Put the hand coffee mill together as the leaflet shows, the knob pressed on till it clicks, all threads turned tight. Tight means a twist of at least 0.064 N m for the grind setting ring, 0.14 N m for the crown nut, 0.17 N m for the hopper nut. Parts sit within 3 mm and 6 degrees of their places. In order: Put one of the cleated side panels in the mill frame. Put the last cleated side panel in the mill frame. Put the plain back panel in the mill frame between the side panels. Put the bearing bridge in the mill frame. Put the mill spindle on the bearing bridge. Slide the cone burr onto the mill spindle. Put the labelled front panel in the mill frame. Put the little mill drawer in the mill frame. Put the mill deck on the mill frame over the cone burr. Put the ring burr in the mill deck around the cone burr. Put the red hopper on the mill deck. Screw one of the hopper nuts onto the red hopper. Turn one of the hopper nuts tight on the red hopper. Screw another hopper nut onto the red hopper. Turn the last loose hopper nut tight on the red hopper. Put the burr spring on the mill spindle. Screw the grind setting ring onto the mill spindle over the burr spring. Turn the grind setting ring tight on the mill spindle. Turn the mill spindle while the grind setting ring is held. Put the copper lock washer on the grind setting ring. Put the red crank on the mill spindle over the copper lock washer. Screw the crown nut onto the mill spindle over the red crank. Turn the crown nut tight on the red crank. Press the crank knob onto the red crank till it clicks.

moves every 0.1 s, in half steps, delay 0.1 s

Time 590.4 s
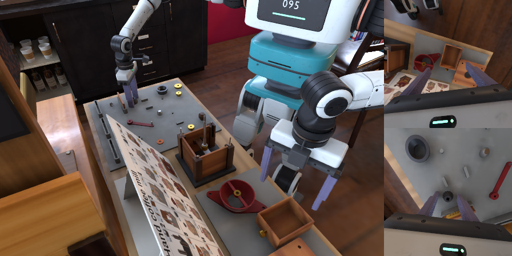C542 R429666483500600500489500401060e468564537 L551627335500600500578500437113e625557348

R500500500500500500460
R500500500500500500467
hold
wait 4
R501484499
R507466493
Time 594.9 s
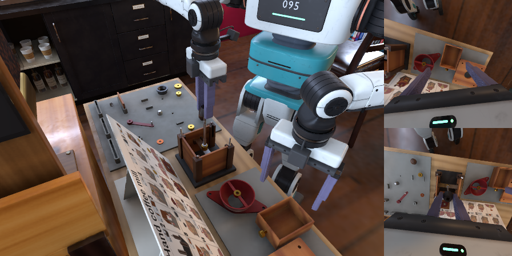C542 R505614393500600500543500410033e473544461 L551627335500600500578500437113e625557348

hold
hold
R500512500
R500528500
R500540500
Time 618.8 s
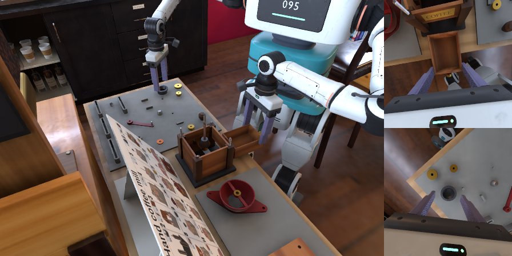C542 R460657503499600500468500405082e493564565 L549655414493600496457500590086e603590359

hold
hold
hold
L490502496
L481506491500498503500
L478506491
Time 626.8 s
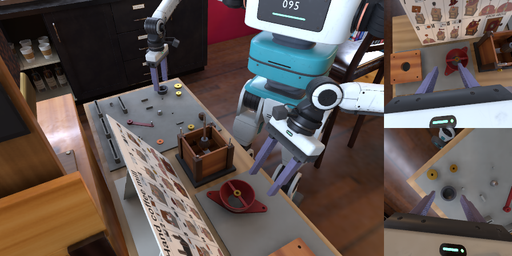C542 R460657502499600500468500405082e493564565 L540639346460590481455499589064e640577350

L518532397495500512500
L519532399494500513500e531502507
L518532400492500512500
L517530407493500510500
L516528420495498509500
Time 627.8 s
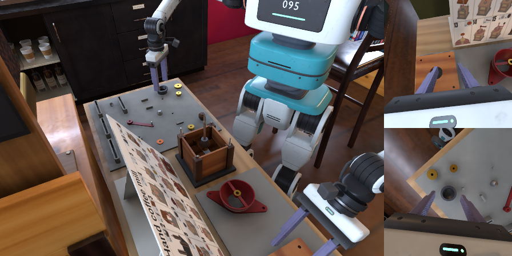C542 R460657502499600500468500405082e493565565 L547654308448581474455500589064e650581353

hold
L496512502
L493522502
L494524503
L499518501
L500510500
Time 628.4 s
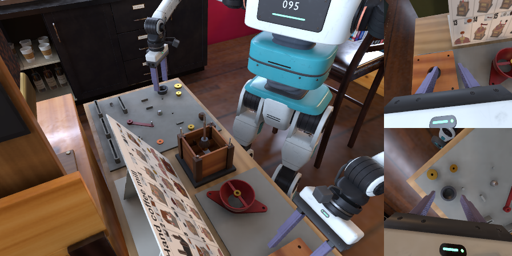C542 R460657502499600500468500405082e493565565 L546658309448581474455500589064e648583353

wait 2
L500500500500500500460
L500500500500500500460
L500500500500500500460
hold
L500500500500500500460
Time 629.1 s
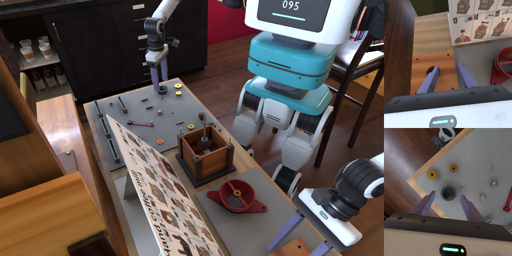C542 R460657502499600500468500405082e493565565 L546659309448581474455500589051e648583353

L500500500500500500490
L500500500500500500490
L500500500500500500490
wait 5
L500484500
L500464503500502500500
L495438512500508497500
L491420524500512494500
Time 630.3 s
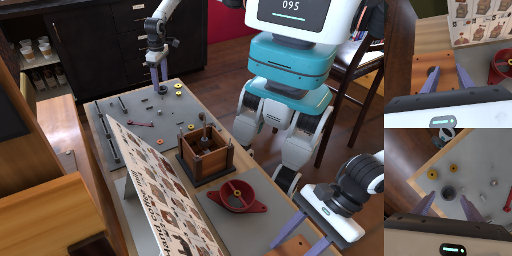C542 R460657502499600500468500405082e493565565 L546654309448582475456500590051e649582353

L487408535500516494500
L488404537500518494500e500458492
L486400536500518494500
L485400538500518494500
L485400540501520496500
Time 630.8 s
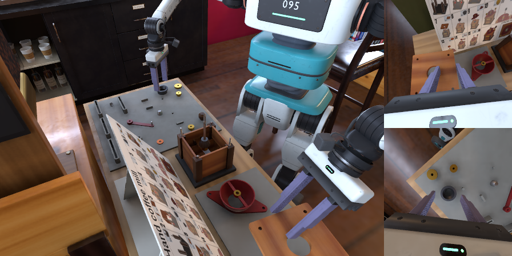C542 R460657502499600500468500405082e493565565 L543628319449584482471502596051e650572351

L486400539501520496500
L488400537500518494500
L485402540500520494500
L481410548501524496500
L480424555501528496500
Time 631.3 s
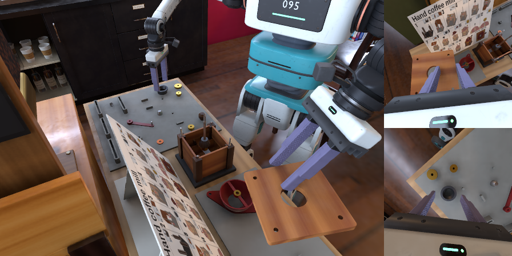C542 R460657503499600500468500405082e493565565 L539601330451587493489503599051e644563349

L478452563500532494500
L476478571501534496500e464482497
L474492573503536497500
L474494573503538497500
L475496575503536497500
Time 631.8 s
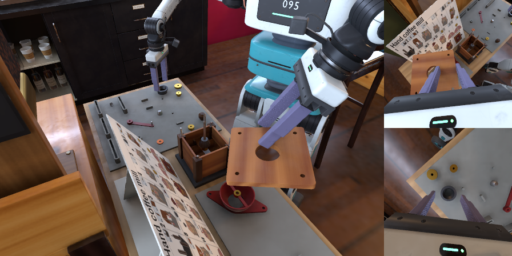C542 R460657502499600500468500405082e493564565 L532592349455589509522501598051e634557348

L477496573503536500500
L475498572504536501500
L475498572504536501500
L475500575503536503500
L477502573504536504500
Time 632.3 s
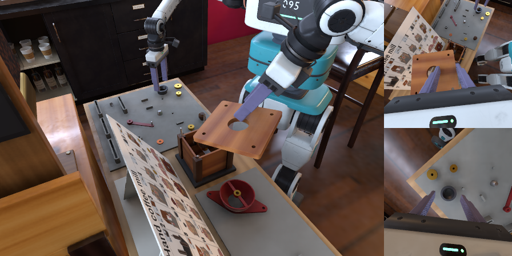C542 R460657502499600500468500405082e493564565 L525591369462588527554498584051e623558348

L475504572506536505500
L475510572505536507500
L477526573506534508500
L478538572506534508500
L479546565506532508500
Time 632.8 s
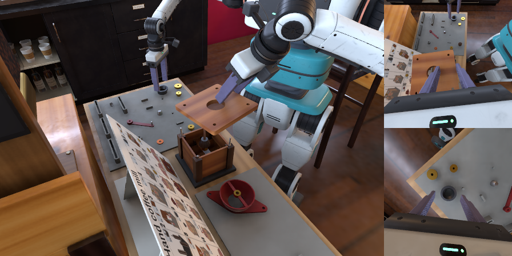C542 R460657503499600500468500405082e493564565 L519596390469585544580498560051e611562351

L481550556506526508500
L488544537505516507500
L495530517503508503500
L499514504
hold
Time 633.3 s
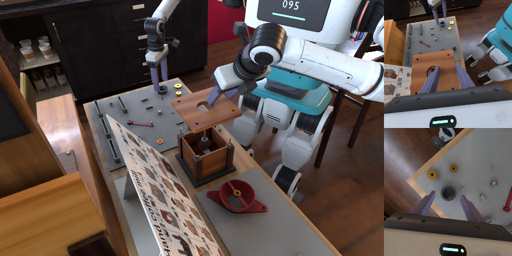C542 R460657502499600500468500405082e493564565 L515607400474581552589500545051e605571353

L500500500499500501500
hold
L499502499
L499516499
L500532500
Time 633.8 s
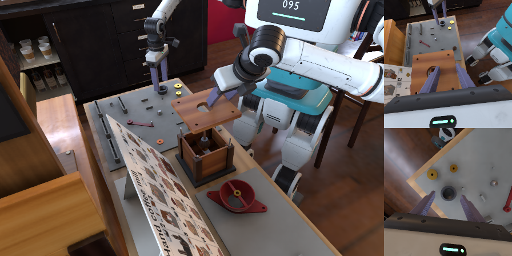C542 R460657502499600500468500405082e493564565 L515608400474581552589500545051e605571353

L500542500
L500550500
L500554500499500501500
L501554499
L501550499
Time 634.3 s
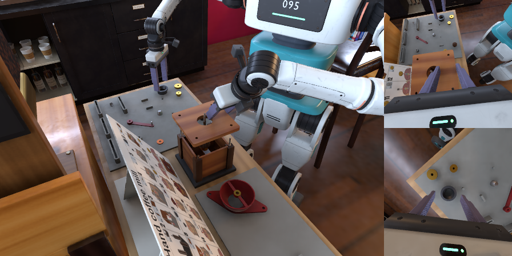C542 R460657502499600500468500405082e493564565 L515621400473581552589501545051e606578354

L500546500e503516503
L500532500e501508501
L500516500
L500508500
L500502500
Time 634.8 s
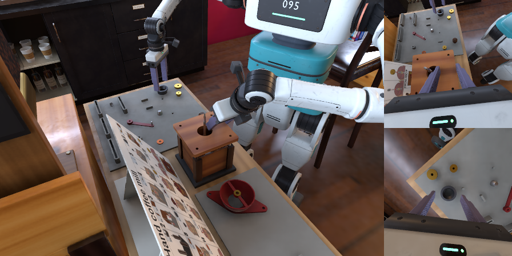C542 R460657502499600500468500405082e493564565 L515630400473581552589501545051e607582355

hold
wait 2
L500508500
L500520500
L500528500
L500528500
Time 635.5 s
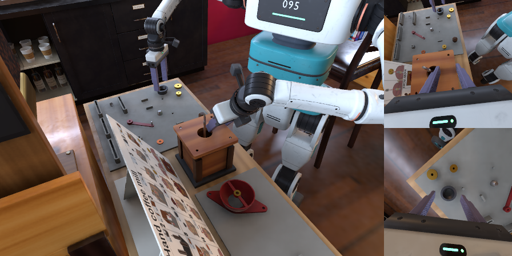C542 R460657503499600500468500405082e493565565 L515632400473581552589501545051e607583355

L500522500
L500514500
hold
hold
R500498500
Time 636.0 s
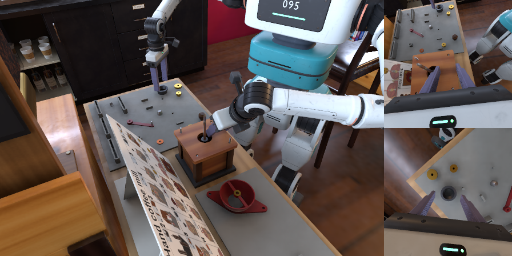C542 R460657503499600500468500405082e493564565 L515637400473581552589501545051e607585356

R497494500500502500500
R493484499500508500500
R487472499500514500500
R483460498500518500500
R483448498503522500500e496490499
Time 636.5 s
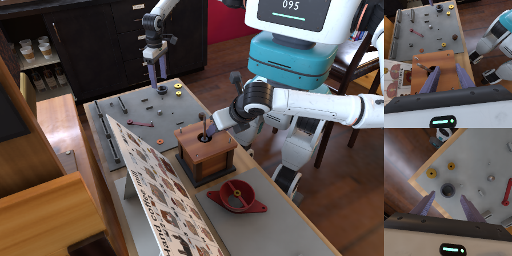C542 R458652502499600500461500408082e493565565 L515637400473581552589501545051e607585356

R483438498503526500500e494482497 Le500500500
R484430497500530500500e496482499
R486422495500532500500e499484499 Le501500499
R490416496500532500500e497482497 Le501500499
R496412496500532500500e497484497 Le501498499
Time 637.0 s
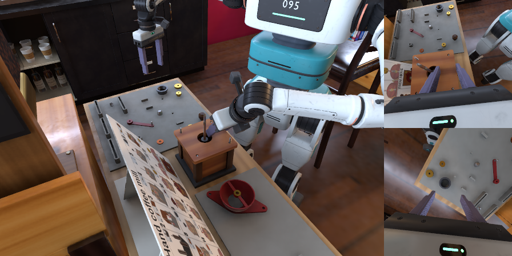C542 R453633501499600501437500422082e493561565 L515637400473581552589501545051e607585356

R501410499499530499500e498484496
R507412498499528499500e497482494
R511416499500526497500e497484497
R514420502501524499500e497484497
R517428502500520500500e500488500
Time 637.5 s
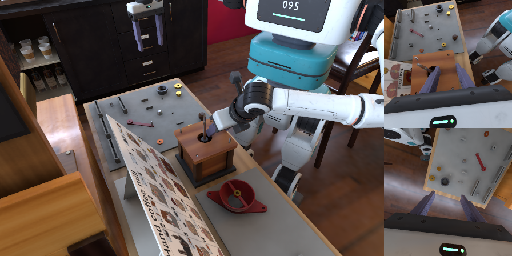C542 R455609501500600500418500442082e493556565 L515637400473581552589501545051e607585355

R517438502500516500500e500490500
R516448503501514499500e499488499
R514460505500510497500
R511472502500508500500
R507484501
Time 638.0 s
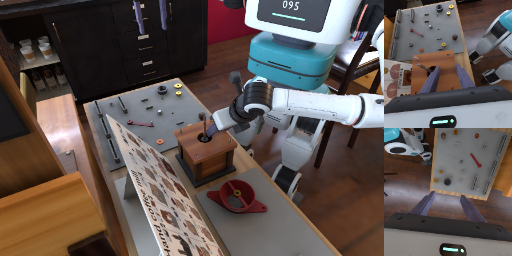C542 R459594502500600500411500454082e492553564 L515637400473581552589501545051e607585355

R503494500
hold
hold
R500514500500496497500e510488507 L500504500500500500510
R500530500500490497500e517476508 L501502499500500500504
R500550500500482500500 L505490491
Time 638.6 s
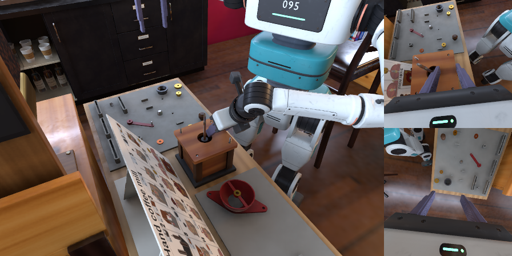C542 R460593502500600500411500454082e493552565 L515637400473581552589501545051e607585355

R500568500499474501500 L513474482
R500582500500470500500 L519456476
R500590500500466500500 L523452469497502500540
R500592500500466500500 L522464455489510501540
R501592501499466501500 L521480438482518502540
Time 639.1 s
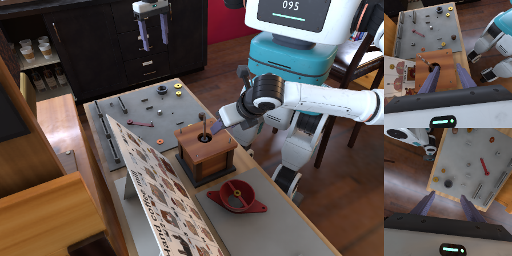C542 R460613502501600500425501434082e497549567 L519629395473582551590501545055e611581353

R500592500499466501500 L519502428476522503540
R500592500500466500500e484506491 L518520427473526503540
R500594500500466500500e480512490 L518530427473528500531
R500592500499468501500 L519534425473526500500
R500582500499470501500 L519536425473526497500
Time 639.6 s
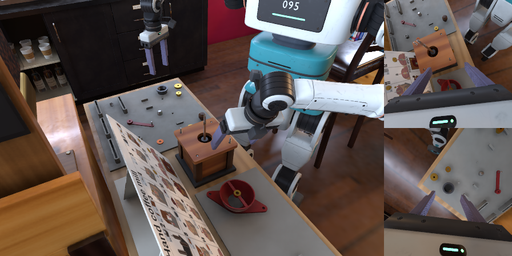C542 R460639502501600500451501413082e494550565 L524630376481591537597511523116e612575352

R500570500500476500500 L519536425473528497500
R500550500500486500500 L519534425474530496500
R500532500500494500500 L519534425474528496500
R500516500 L519532425474528496500
R500504500 L518532427476530494500
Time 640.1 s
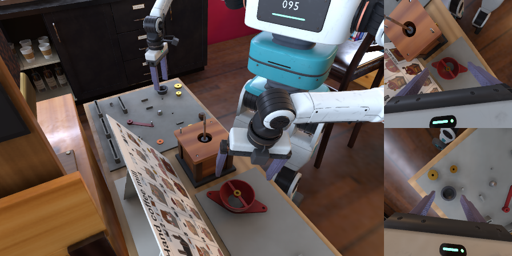C542 R460656502501600500468501405082e488552561 L530640355492598517599510493126e610574352

L517532431480528492500
L515530438483522492500
L509528460487514496500
L503528481491508498500
L503518494
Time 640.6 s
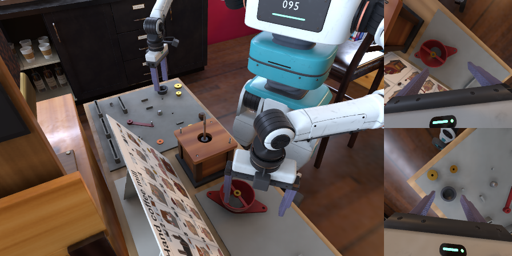C542 R460657502501600500468500405082e488552561 L534649339499600501595501469126e608574353

L501506499
hold
hold
R501512499
R503524497500500503500
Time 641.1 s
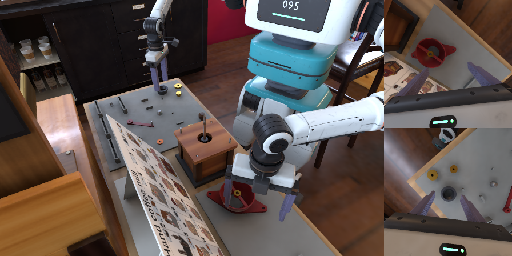C542 R460657502501600500468500405082e488552561 L534651338500600500595500468126e608575353

R500524497
R500518497
R500510500
hold
hold
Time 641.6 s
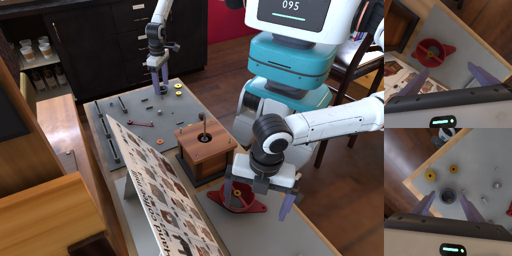C542 R460662502500600500468500405082e486553559 L534651338500600500595500468126e608575353

R500500500500500500460
R500500500500500500460
R500500500500500500460
R500500500500500500460
R500500500500500500460
R500500500500500500490
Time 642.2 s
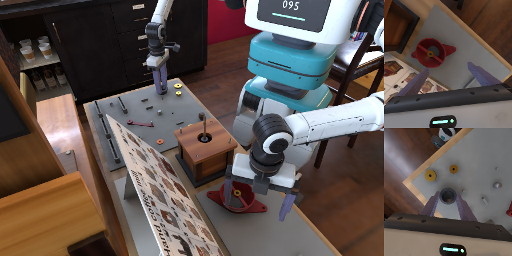C542 R460662502500600500468500405054e486553559 L534651338500600500595500468126e608575353

R500500500500500500490
R500500500500500500490
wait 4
R501484499
R504466493500498500500
R513456465500492500500
R525456436500488500500
R533454419500484500500
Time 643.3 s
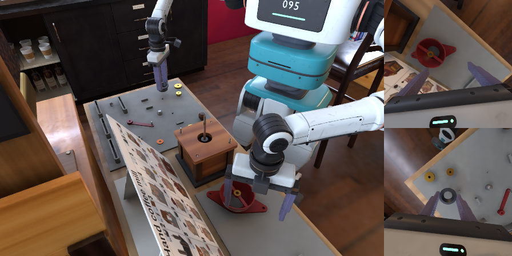C542 R462655497500600500472500404054e487553560 L534651338500600500595500468126e608575353

R535454413500482500500
R537454412499482499500
R535452411499482499500
R538452410500482500500
R537454409500482500500
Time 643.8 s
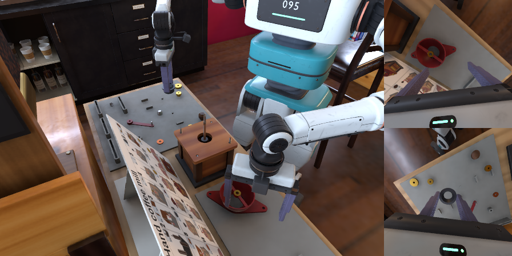C542 R472642473500600500488500401054e476561549 L534651338500600500595500468126e608575353

R535454411499480499500e452524410
R537454412499480499500
R537452412499482501500
R538454410500482500500
R537452409499482499500
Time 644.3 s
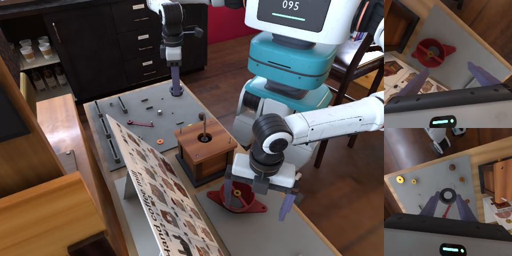C542 R483629448499600500507500400054e463568523 L534651338500600499595500468126e608575353

R535452411499482499500
R537454412499482501500
R537454412499482501500e505480391
R538452410500482500500e509456400
R538452410499482499500e518442409 Le500498500
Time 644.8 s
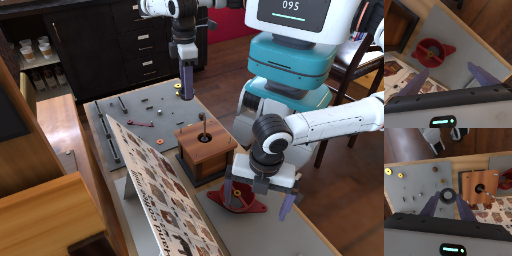C542 R493616423500600501524501403054e460566492 L534651338500600500595500468126e608575353

R535452411497482500500e526446412
R535456411497482500500e534458412
R537470409497480500500
R534494415499482501500
R523540445499490501500
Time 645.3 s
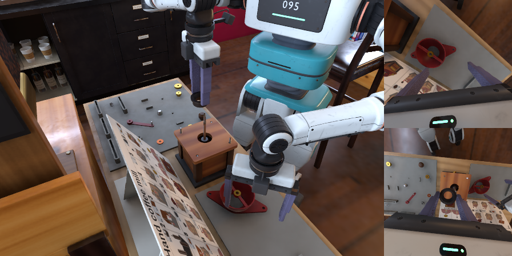C542 R503606398500600500541501409054e469554466 L534651338500600500595500468126e608575353

R509584478497496500500
R498596496
R497586500
R501564501
R501540501
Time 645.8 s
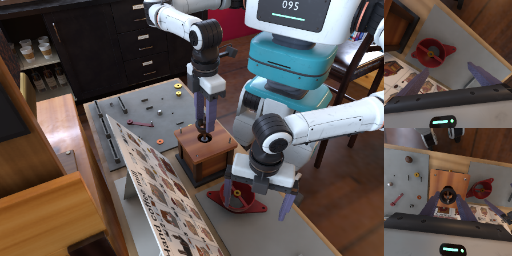C542 R505626393499600500544500410054e472563460 L534651338500600500595500468126e608575353

R499518501500500500500
hold
hold
hold
R501508499
R500518497
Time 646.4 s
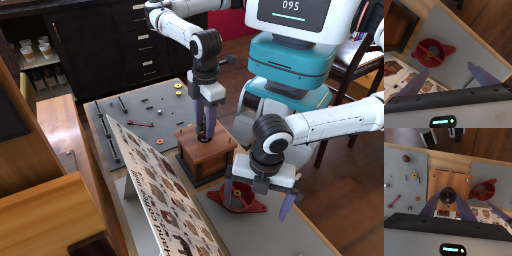C542 R505630393500600500544500410054e471566461 L534651338500600500595500468126e608575353

R501518499500498500500
R500512500
R500506500
hold
hold
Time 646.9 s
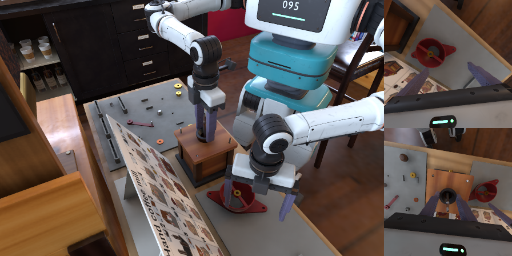C542 R505634393500600500545500411054e472568460 L534651338500600500595500468126e608575353

R500510500
R500518500
R501518501
R500510500
R500504500
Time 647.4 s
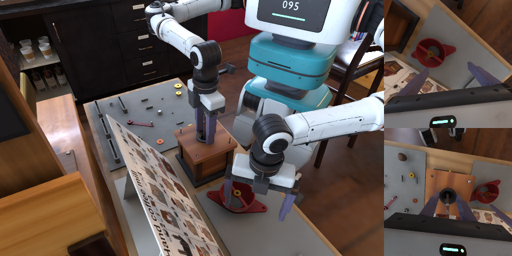C542 R505637393500600500545500411054e472569460 L534651338500600500595500468126e608575353

hold
hold
R500502500500500500512 L495500509
R500500500 L490500520
R500486500 L482500535
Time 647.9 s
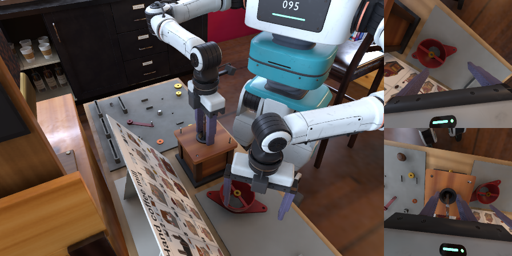C542 R505638393500600500545500411054e472569460 L534651339500600500595500468126e607575353

R500466500 L477500546
R500446500 L474500552
R500438500 L478500548
R500436500 L483500536
R500436500 L488500522
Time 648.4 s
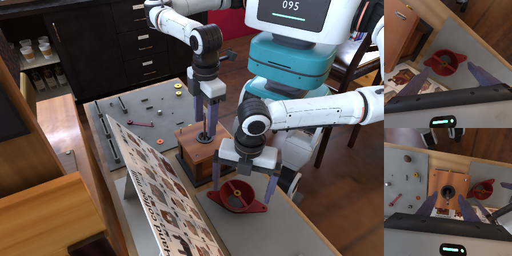C542 R505625393500600500545500411066e472564460 L528651351500600499595500468126e603575355

R500434500 L495500512
R499436504501500499485 L499500504
R492452533
R480472563
R473498586
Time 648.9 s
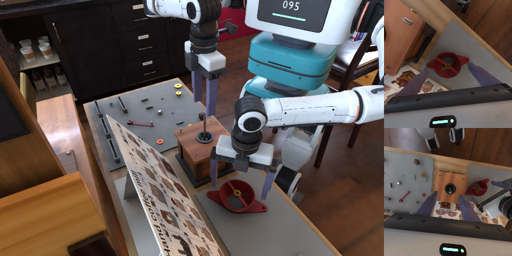C542 R504610398500600500545500411066e471557462 L527651353500600500595500468126e601575355

R472520596
R472538596
R473548595
R473552595
R473552595e488514605
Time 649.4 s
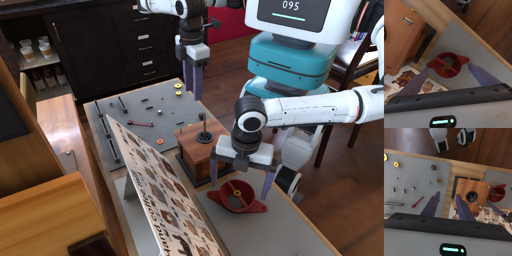C542 R496618424500600499545499411051e461561486 L527651353500600500595500468126e601575355

R473552592
R473550592
R472550593
R472550593
R473548592
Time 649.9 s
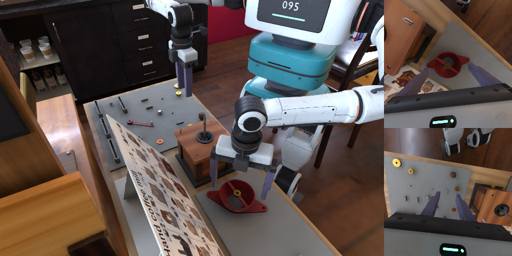C542 R489632450500600500545500411051e461565517 L527651353500600500595500468126e601576355

R473548592
R475550593
R475550593
R479548594
R483548593
